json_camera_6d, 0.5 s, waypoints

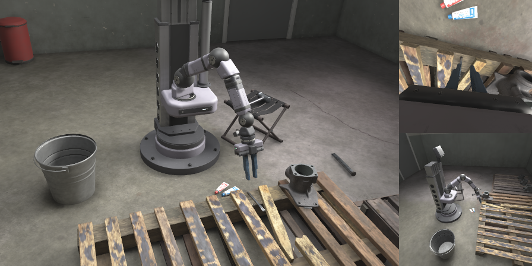R 244 203 1673, 12 96 25, 91 -21 36, 28. Camera 1221, 4 -85 -52
{"arm": {"position": [0.244, 0.203, 1.673], "rotation": [-0.399, -0.180, 0.899, 0.909, -0.208, 0.361], "gripper": 0.028}}

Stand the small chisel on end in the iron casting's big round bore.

{"arm": {"position": [0.232, 0.217, 1.668], "rotation": [-0.423, -0.175, 0.889, 0.900, -0.198, 0.389], "gripper": 0.028}}
